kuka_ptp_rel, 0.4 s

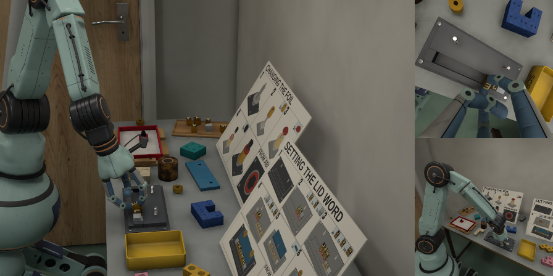R joints 64 7 126 48 40 -8, 244 -333 51, 37 -3 -93, -4 -100 1, 25, tips 0 28 102, 14 7 147, -15 8 147. Torso joints 136. Base. Camera 182 -1805 901, 15 89 -42, 99 -16 1

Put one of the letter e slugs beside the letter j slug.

PTP_REL {A1 -0.51, A2 0.28, A3 -0.32, A4 -2.05, A5 -0.54, A6 2.28}
GRIP(9.6)
